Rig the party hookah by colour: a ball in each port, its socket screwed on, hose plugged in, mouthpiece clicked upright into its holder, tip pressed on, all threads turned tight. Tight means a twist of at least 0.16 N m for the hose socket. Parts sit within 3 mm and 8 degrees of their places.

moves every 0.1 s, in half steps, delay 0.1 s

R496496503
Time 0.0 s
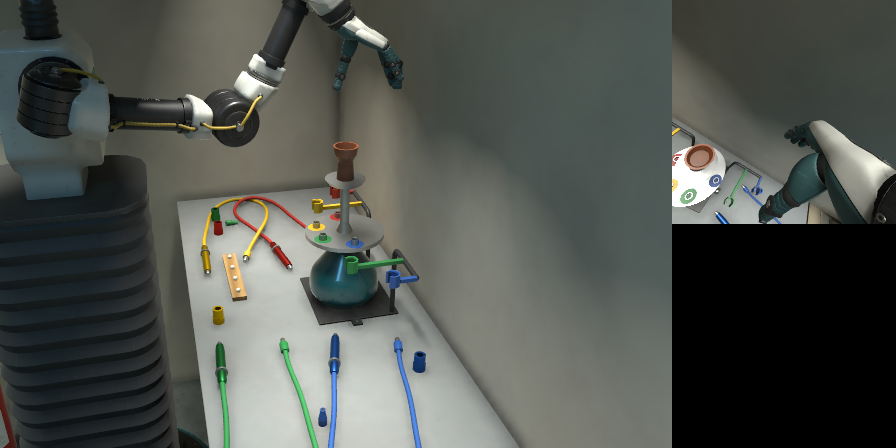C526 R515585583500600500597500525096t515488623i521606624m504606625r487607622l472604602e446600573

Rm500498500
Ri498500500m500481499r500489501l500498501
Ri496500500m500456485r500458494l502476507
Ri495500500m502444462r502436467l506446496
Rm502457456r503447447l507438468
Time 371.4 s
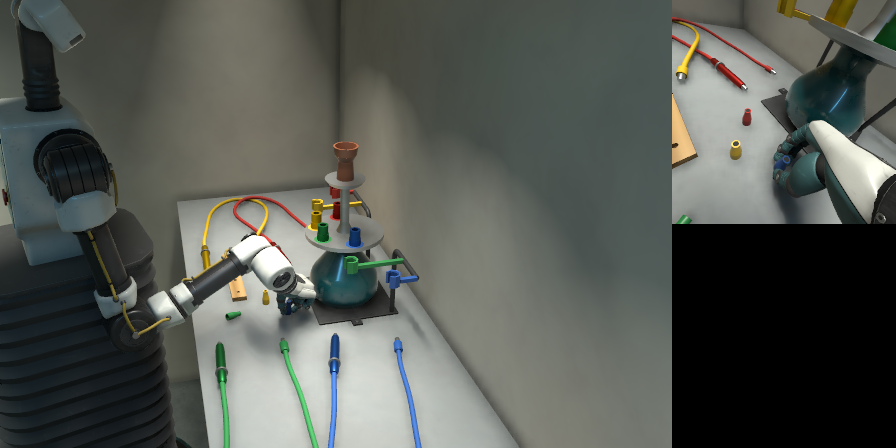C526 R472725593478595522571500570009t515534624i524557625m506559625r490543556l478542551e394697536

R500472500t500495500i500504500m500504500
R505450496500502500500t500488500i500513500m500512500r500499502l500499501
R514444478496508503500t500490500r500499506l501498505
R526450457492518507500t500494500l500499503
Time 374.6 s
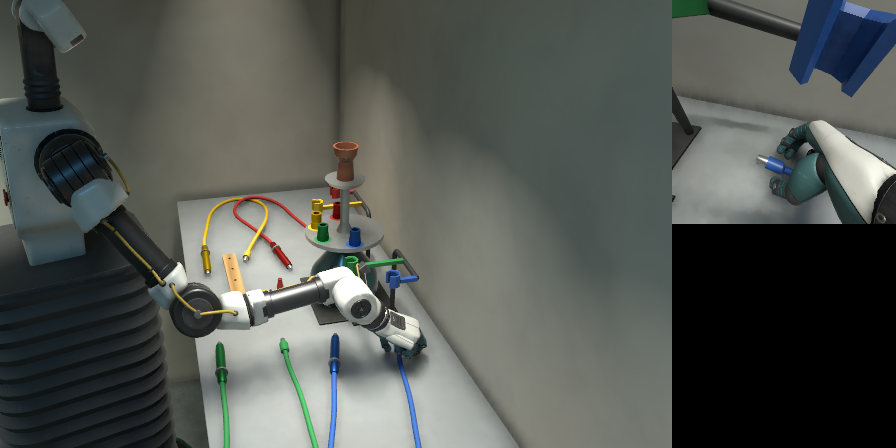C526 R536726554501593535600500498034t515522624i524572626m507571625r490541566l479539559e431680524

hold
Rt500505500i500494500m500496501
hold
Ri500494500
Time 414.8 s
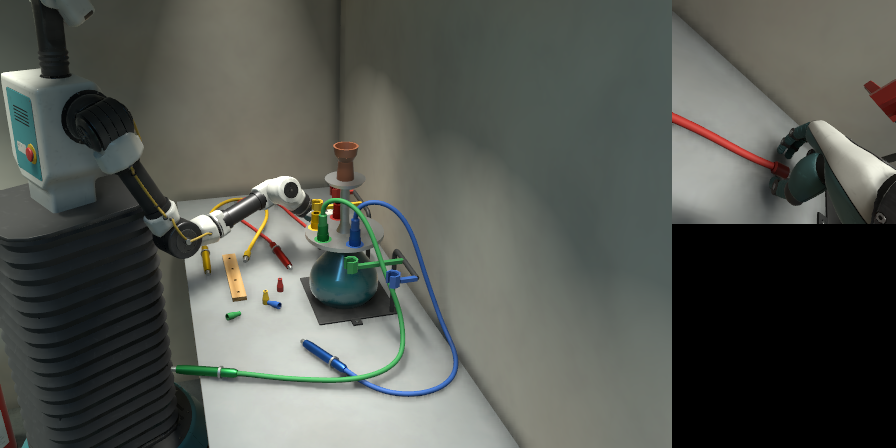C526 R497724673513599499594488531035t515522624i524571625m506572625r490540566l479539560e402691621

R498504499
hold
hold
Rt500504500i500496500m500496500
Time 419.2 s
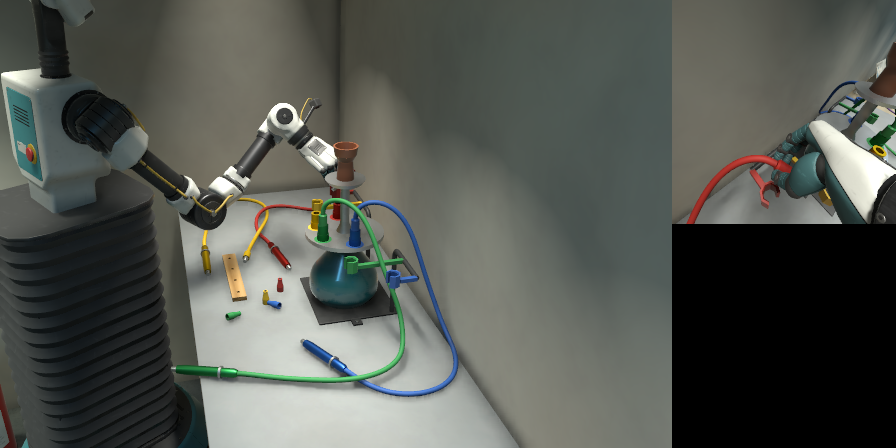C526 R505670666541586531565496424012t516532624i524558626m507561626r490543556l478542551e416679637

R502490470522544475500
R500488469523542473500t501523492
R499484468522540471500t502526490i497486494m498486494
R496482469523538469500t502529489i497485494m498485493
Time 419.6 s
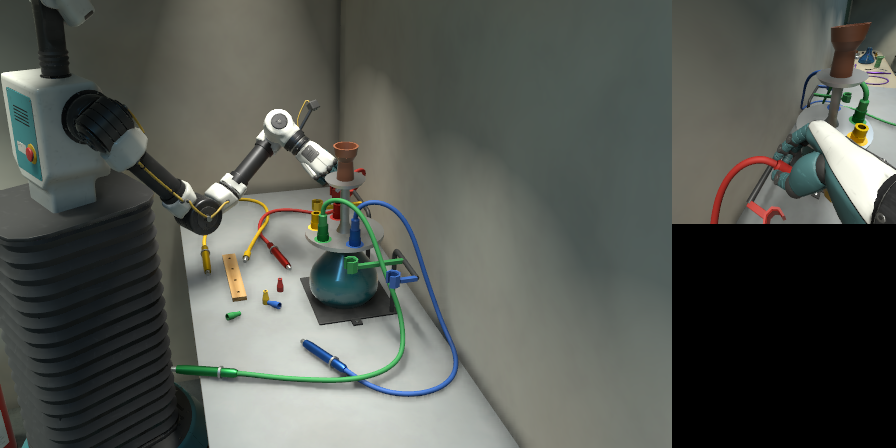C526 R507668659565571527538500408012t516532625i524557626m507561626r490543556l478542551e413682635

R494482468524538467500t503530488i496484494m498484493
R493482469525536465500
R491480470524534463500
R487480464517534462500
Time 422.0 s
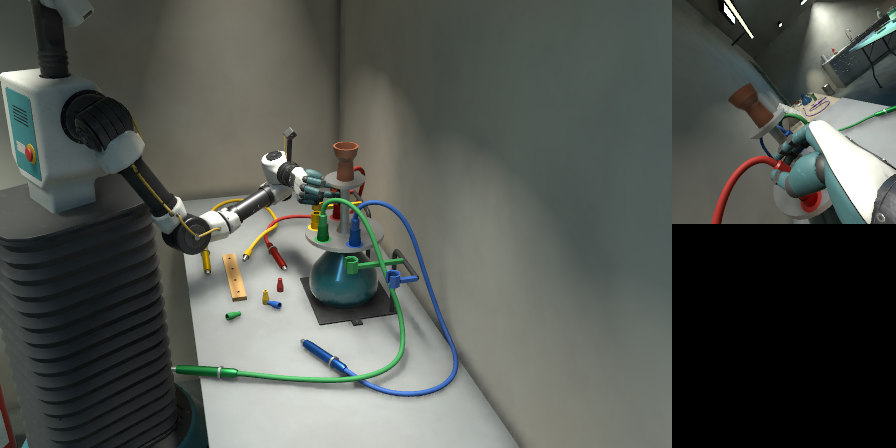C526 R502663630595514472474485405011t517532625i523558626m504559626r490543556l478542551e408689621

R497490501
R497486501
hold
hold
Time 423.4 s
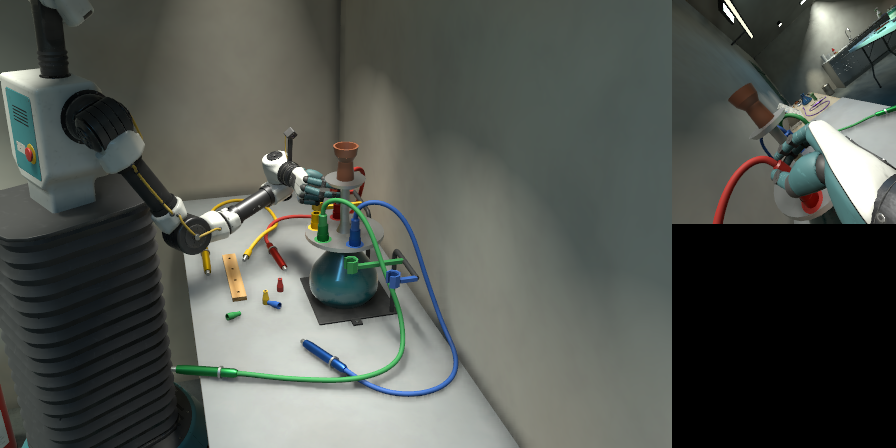C526 R502663630595514472474485405011t517532625i523558626m504559626r490543556l478542551e408689621

hold
R499498502
R497490501
R497488501
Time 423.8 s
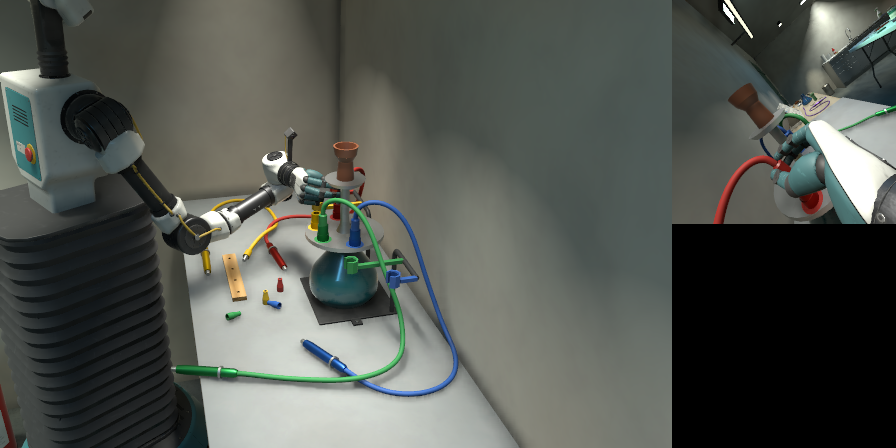C526 R502663630595515472474485405011t517532625i523558627m504559626r490543556l478542551e408689620

hold
hold
hold
hold
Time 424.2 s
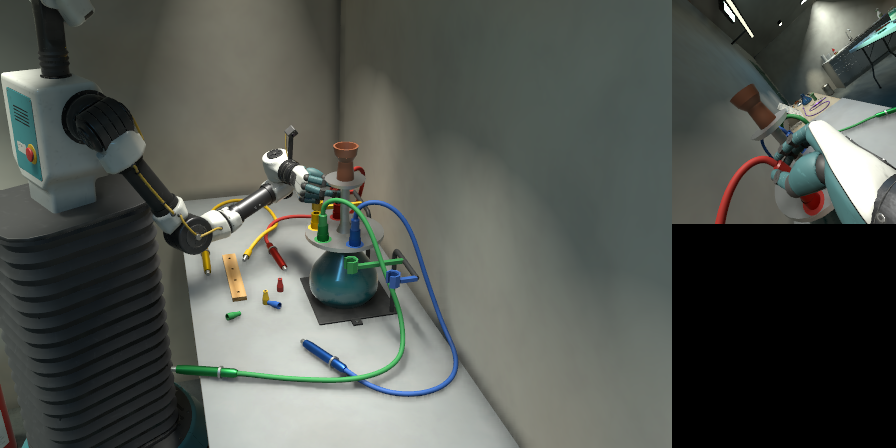C526 R502662630595515472474485405011t517532625i523558626m504559626r490543556l478542551e409688621

hold
R494500503508500497500
R489504508515502497500
R490508506511502497500
R495510502
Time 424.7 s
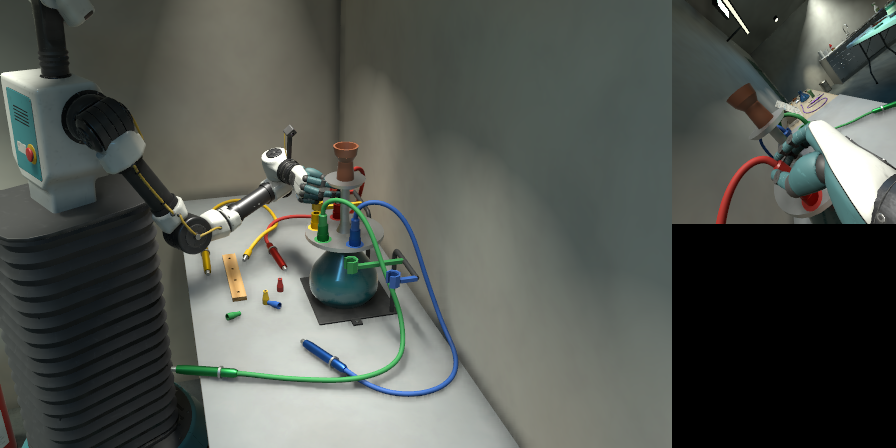C526 R501663631595516472474490404011t517532625i523558626m504559626r490543556l478542551e408688622

R498508499
hold
hold
hold
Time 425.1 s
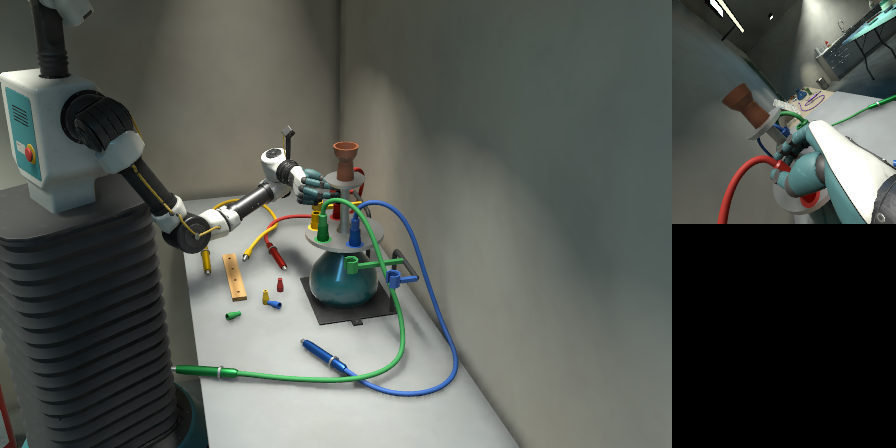C526 R501663631595515472473492404011t518533625i523558627m504559626r490543556l478542551e408688622

R497496501
R497488501
R499488502
R497490501
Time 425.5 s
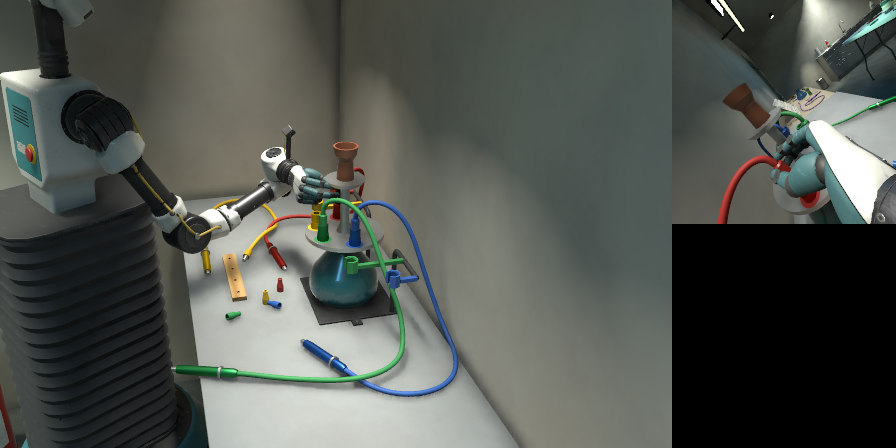C526 R501663631595516472473491404011t517533625i523558627m504559626r490543556l478542551e408688622

hold
hold
hold
R497496501
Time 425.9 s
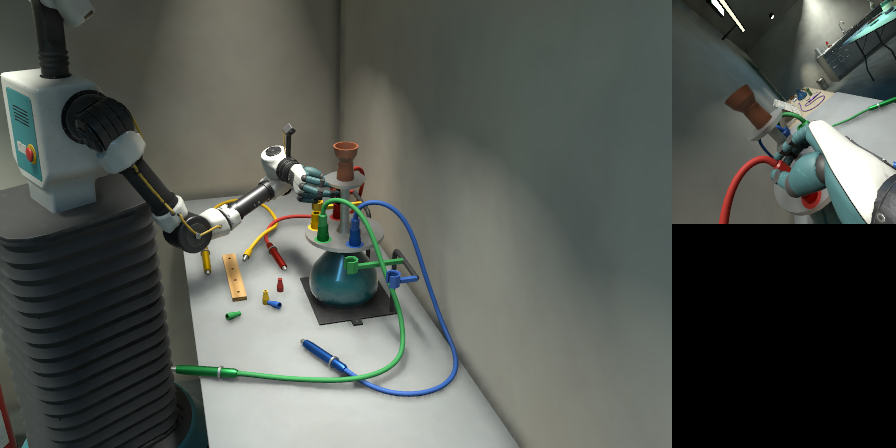C526 R501662631595516472473491404011t517533625i523558627m504559626r490543556l478542551e408688622

R501496498495498502500
R505496494485498503500
R505502491482498504500
R501510494
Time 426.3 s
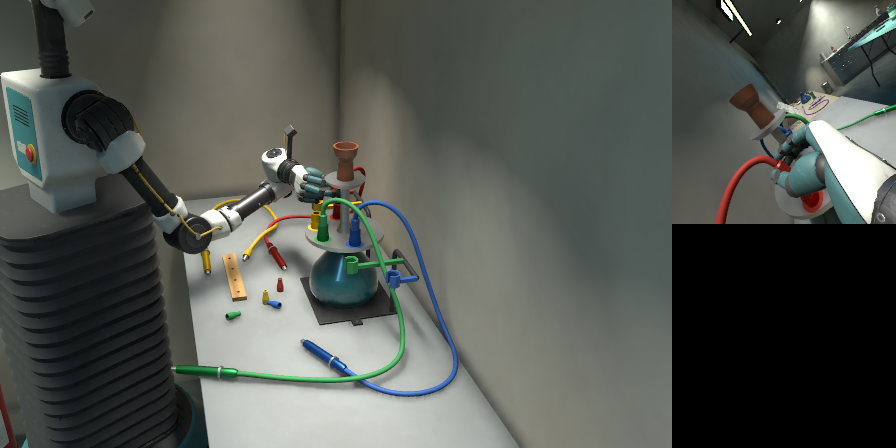C526 R502662630595515472474484405011t517533625i523558627m504559626r490543556l478542551e408688621

R498510499497500501500
R497508501
hold
R500508500
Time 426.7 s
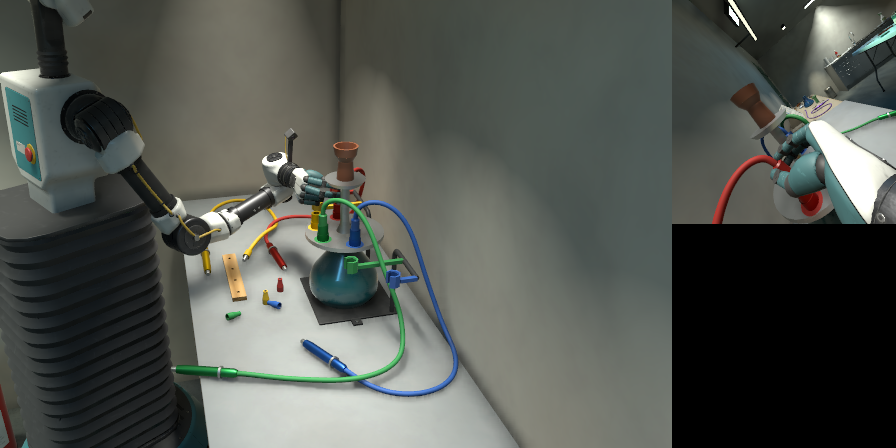C526 R502663630595515472475482405011t518533625i523558627m504559626r490543556l478542551e408689620

hold
R500502500
R499492502
R497488501
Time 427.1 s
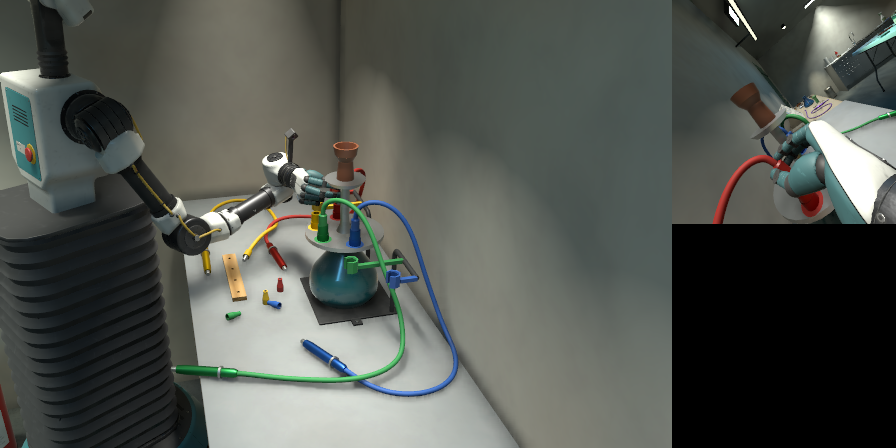C526 R503663630595515472475481405011t518533625i523558627m504559626r490543556l478542551e408689620

hold
hold
hold
hold
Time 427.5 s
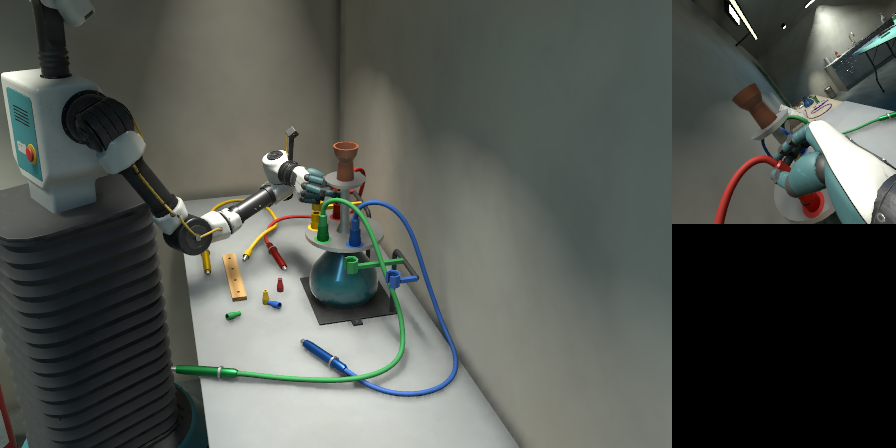C526 R503662630595516472475481405011t517533625i523558627m504559626r490543556l478542551e409689620

R497496501
R497496501
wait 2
R493496505
R489498508503500499500
R488500510504500497500
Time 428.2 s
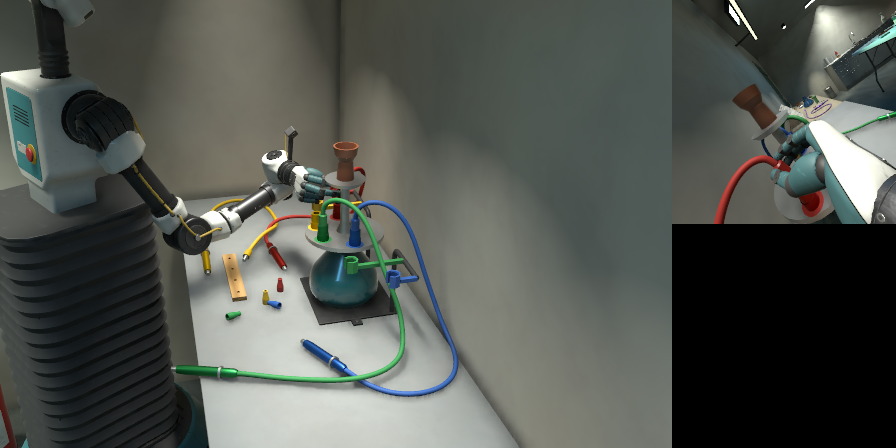C526 R502662630595516472475482405011t517533625i523558627m504559626r490543556l478542551e408689620

R489502508504500497500
R494506503
R496510500
hold
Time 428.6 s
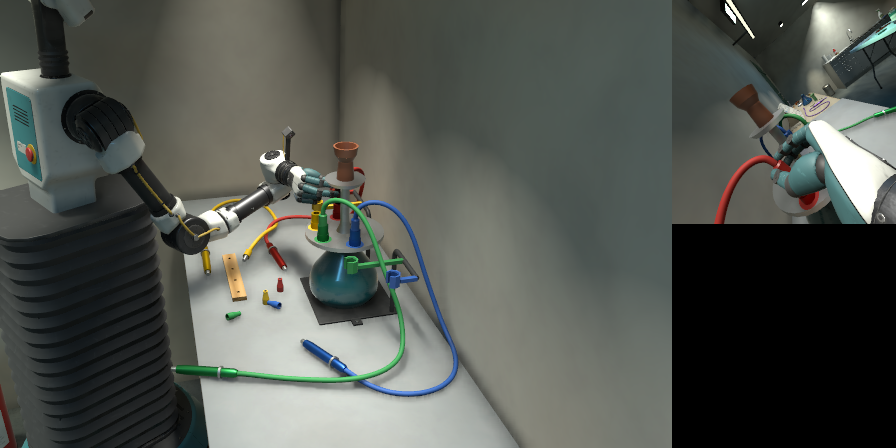C526 R501663632595515472475484405011t517533625i523558627m504559626r490543556l478542551e407689622

hold
R499506502
hold
R499504502
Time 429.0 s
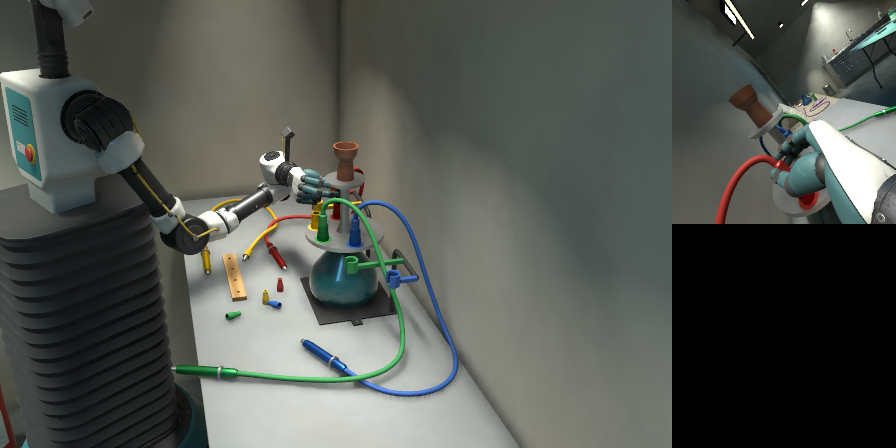C526 R501663632595514472474484405011t518533625i524559627m504559626r490543556l478542551e407689621

R499496502
R497488501
R497488501
hold
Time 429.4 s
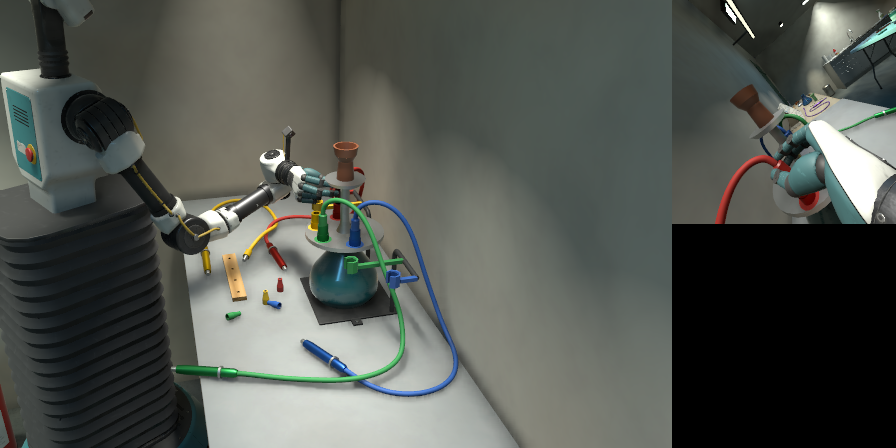C526 R501662632595515472475484405011t517533625i523558627m504559626r490543556l478542551e407689622

hold
hold
R501498498497500501500
R505502498495500502500
R504506497495500502500
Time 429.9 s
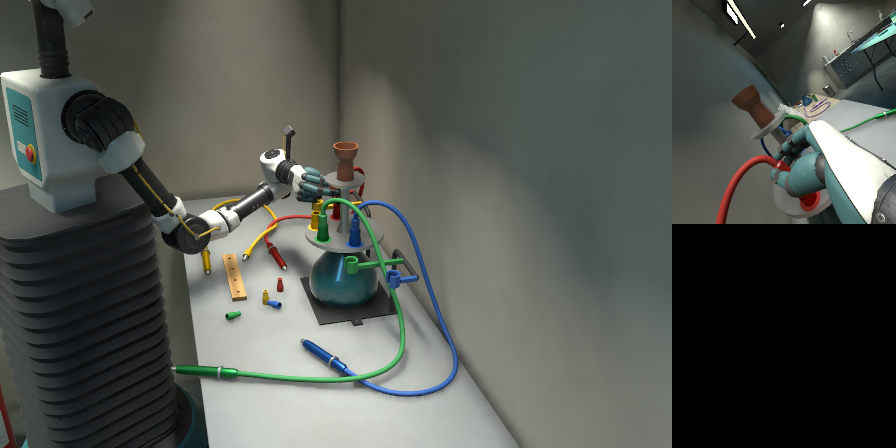C526 R501662632595516472475482405011t517533625i523558627m504559626r490543556l478542551e407689622

R498508499
hold
R497500501
hold
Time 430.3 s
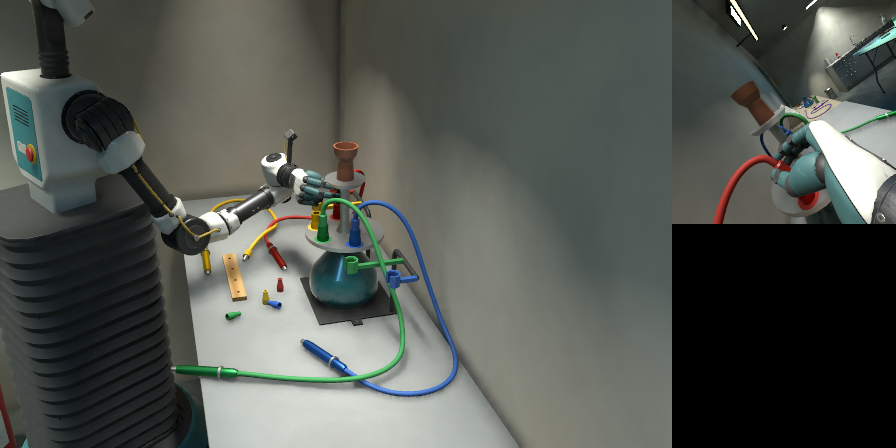C526 R502664631595516472475480405011t517533625i523558627m504559626r490543556l478542551e407689621

hold
R492506498
R489518499t503541478i496476488m501479488
R491522500t504546473i495473486m500476486
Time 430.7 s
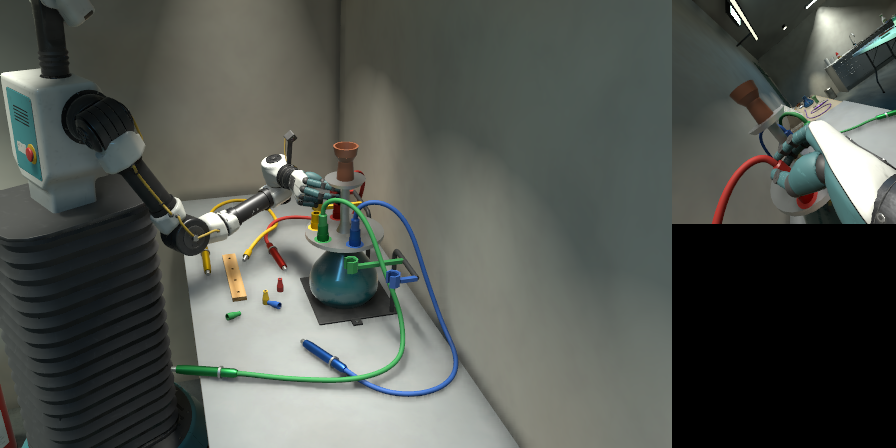C526 R501665631595516472475481405011t517533625i523558627m504559626r490543556l478542551e407689621

R494520503
R495524504t504546473
R497528505t504546472m498475485
R499534506i493472487
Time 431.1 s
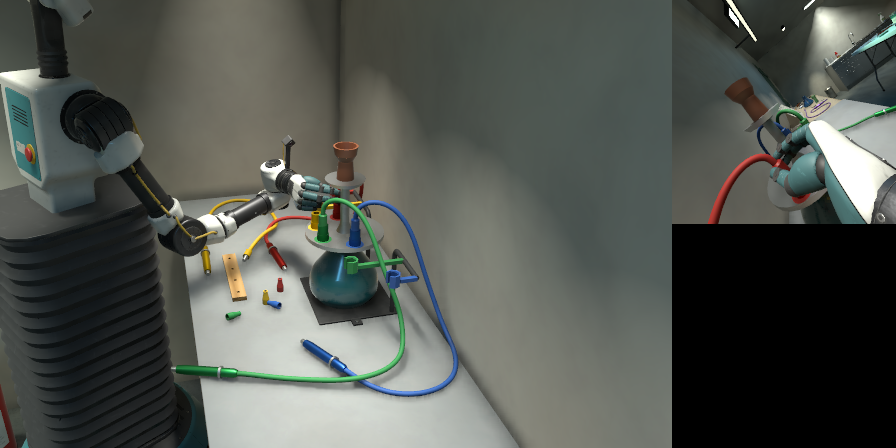C526 R501668632595513472474481405010t520534624i526559626m507560626r490543556l478542551e406690621

R501540507
R502538505
R504536502
R503536499t501544473i491468485m497471483
